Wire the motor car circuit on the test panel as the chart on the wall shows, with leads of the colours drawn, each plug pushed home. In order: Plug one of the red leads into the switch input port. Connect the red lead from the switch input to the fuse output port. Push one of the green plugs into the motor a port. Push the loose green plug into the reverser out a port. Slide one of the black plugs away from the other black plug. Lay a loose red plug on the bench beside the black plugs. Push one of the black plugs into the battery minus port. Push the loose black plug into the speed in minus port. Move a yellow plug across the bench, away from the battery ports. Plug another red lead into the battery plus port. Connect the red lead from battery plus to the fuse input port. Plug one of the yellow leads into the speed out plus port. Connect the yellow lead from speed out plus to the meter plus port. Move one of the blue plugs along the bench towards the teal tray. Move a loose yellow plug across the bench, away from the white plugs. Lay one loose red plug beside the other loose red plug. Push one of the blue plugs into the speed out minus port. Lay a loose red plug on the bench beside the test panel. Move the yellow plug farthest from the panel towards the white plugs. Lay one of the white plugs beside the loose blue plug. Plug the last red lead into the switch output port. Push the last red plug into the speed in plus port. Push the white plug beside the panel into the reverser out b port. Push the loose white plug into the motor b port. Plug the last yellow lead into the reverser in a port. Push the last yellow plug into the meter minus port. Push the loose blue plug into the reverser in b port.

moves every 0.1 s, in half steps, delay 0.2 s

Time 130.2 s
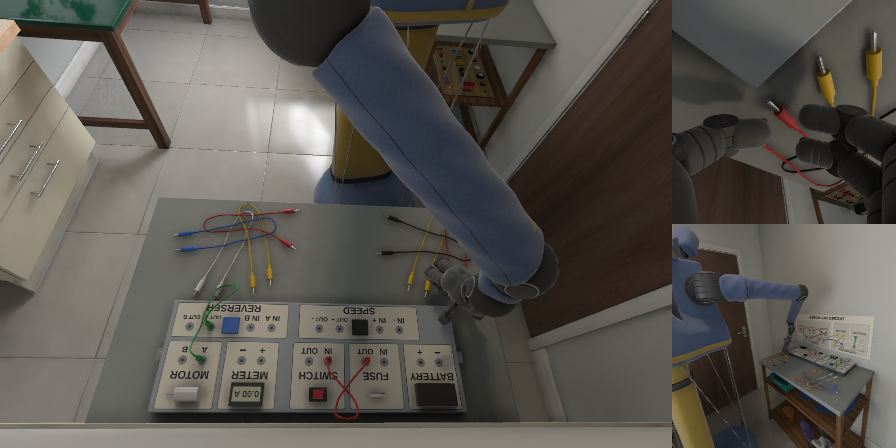C559 R587689322516592536431484571020t500478659i515521660m485521661e500542344

hold
R502498502
hold
R502498502
R502500500
hold
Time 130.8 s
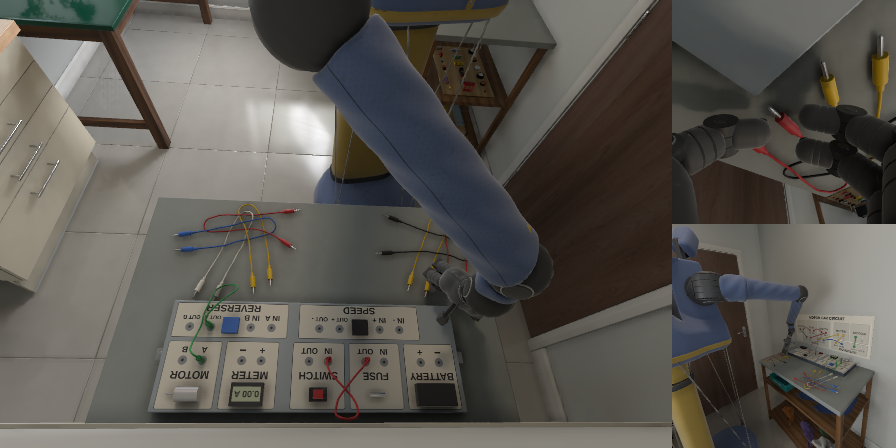C559 R587690323516592536431484571020t500478659i515521660m485521661e499543344

hold
hold
R501498504
R505500507
R507502509500498500500
R507504511
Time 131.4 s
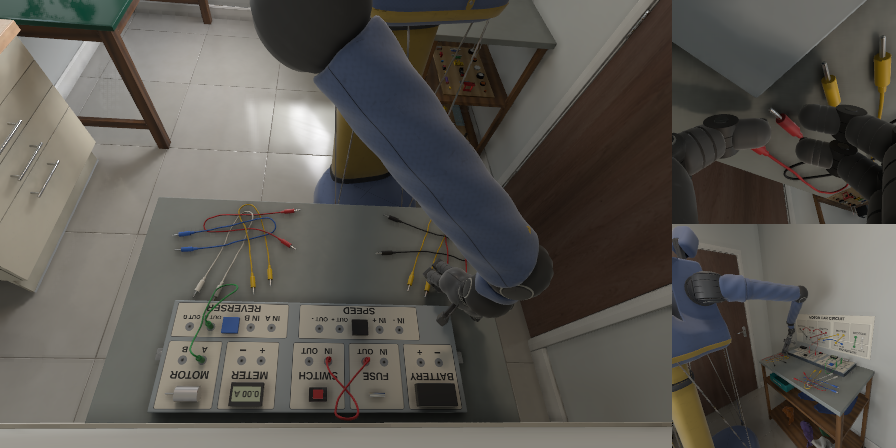C559 R587691323516592536431484571020t500478659i515521660m485521661e500543344

R507504511
R507504509
R507504509
R509504511
R509504511
